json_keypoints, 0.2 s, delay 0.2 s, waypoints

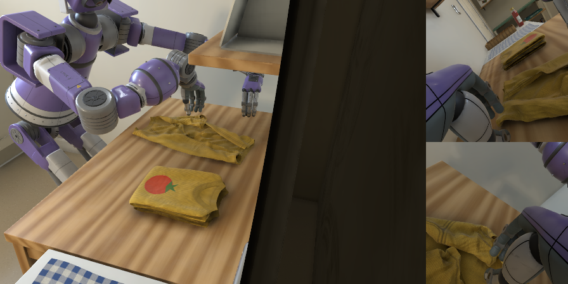R 450 77 91, 0 0 -100, -2 100 0, 19, tips 16 31 124, 21 64 125, 4 66 125, -13 65 122. L 625 166 81, 8 -34 -94, -20 92 -34, 25, tips 15 -27 124, 21 -66 125, 4 -66 125, -13 -67 121. Base. Camera 940 -932 592, -32 81 -49, 92 39 3
{"right": {"points": [450.3, 76.2, 211.1, 450.7, 57.2, 91.1, 449.9, 96.0, 91.2], "thumb": [15.6, 31.1, 123.7], "index": [20.9, 64.3, 125.1], "middle": [4.1, 65.7, 124.8], "ring": [-12.6, 65.1, 121.9]}, "left": {"points": [615.7, 206.1, 193.6, 620.5, 186.3, 73.2, 629.6, 145.3, 88.7], "thumb": [14.9, -26.6, 123.8], "index": [20.8, -66.4, 125.0], "middle": [3.6, -66.5, 125.0], "ring": [-12.8, -67.0, 121.4]}, "base": [0.0, 0.0, 0.000]}

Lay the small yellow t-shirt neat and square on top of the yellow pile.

{"right": {"points": [449.9, 82.1, 207.0, 450.1, 64.8, 87.0, 449.6, 99.5, 87.0], "thumb": [16.0, 38.1, 121.8], "index": [20.9, 60.0, 123.6], "middle": [4.1, 62.8, 124.3], "ring": [-12.6, 64.5, 121.9]}, "left": {"points": [619.5, 193.8, 190.0, 624.2, 173.3, 69.8, 633.3, 132.5, 85.4], "thumb": [14.9, -26.7, 123.8], "index": [21.0, -67.0, 125.1], "middle": [3.6, -66.3, 125.0], "ring": [-12.8, -67.2, 121.4]}, "base": [0.1, 0.2, 0.000]}
